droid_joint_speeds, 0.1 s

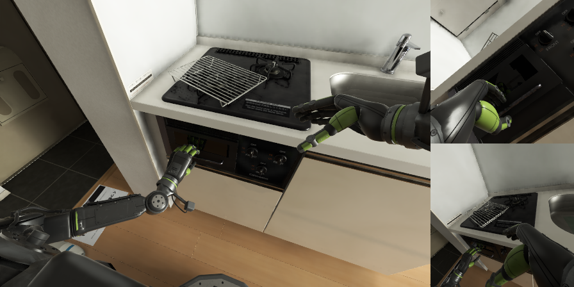R joints 57 41 -33 125 -110 74 -101, 435 -44 318, -9 76 -64, 99 11 -1, 96, tips 15 -12 123, 21 106 124, 4 106 125, -13 107 122, -28 104 102. L joints 8 52 -50 103 103 44 -57, 504 253 18, 83 -6 -56, -56 6 -83, 31, tips 15 -24 124, 21 -69 125, 3 -71 126, -13 -70 121, -27 -72 109. Torso joints 248. Camera 97 27 575, 66 23 -72, 33 -94 0

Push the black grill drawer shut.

[0.00, 0.00, 0.00, 0.00, 0.00, 0.00, 0.00, 0.00, 0.000, 0.000, 0.000, 0.000, 0.000, 0.000, 0.000, 0.000, 0.000, 0.000, 0.000, 0.000, 0.000, 0.000, 0.000, 0.00, 0.00, 0.00, 0.00, 0.00, 0.00, 0.00, 0.68, 0.000, 0.000, 0.000, 0.000, 0.000, 0.000, 0.004, 0.010, -0.007, 0.000, 0.000, 0.000, 0.000, 0.000, 0.000, 0.000]
